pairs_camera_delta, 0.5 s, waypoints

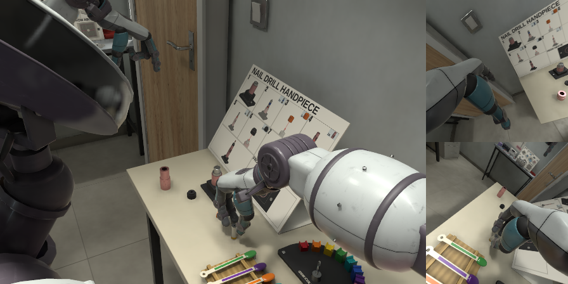R 50 180 831, 0 86 51, -55 -42 72, 17, tips 21 40 153, 34 77 155, 9 77 154. L -216 -202 1037, -1 86 51, -84 27 -48, 80, tips 21 12 152, 22 -122 154, 9 -55 93. Camera 628, 1 -86 -51

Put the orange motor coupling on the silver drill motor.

R: position x=+17 y=-58 z=-64 grip=+1 thumb thumb_x=+0 thumb_y=+0 thumb_z=+0 index index_x=+0 index_y=+1 index_z=+0 middle middle_x=+0 middle_y=+0 middle_z=+0 | L: position x=+52 y=+71 z=-38 rotation rx=+6.0 ry=+20.8 rz=+15.2 grip=-25 thumb thumb_x=+0 thumb_y=-16 thumb_z=+1 index index_x=+0 index_y=+23 index_z=+0 middle middle_x=+0 middle_y=+0 middle_z=+0
